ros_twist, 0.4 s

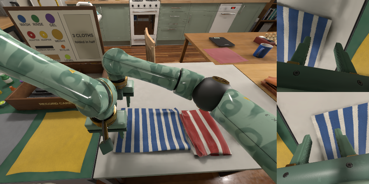R 521 74 836, -1 0 -100, 0 -100 0, 47. L 380 87 838, 1 -4 -100, -3 100 -4, 47. Base. Head 0 46. Camera 212 0 1231, 70 0 -72, 0 -100 0

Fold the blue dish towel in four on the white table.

right_twist: {linear: {x: -0.001, y: 0.001, z: -0.005}, angular: {x: 0.00, y: -0.03, z: 0.00}}
right_gripper: {position: 0.047}
left_twist: {linear: {x: -0.001, y: -0.003, z: -0.010}, angular: {x: 0.00, y: -0.02, z: 0.00}}
left_gripper: {position: 0.047}
cmd_vel: {linear: {x: 0.000, y: 0.000}, angular: {z: 0.000}}
head: {pan: 0.00, tilt: 0.00}
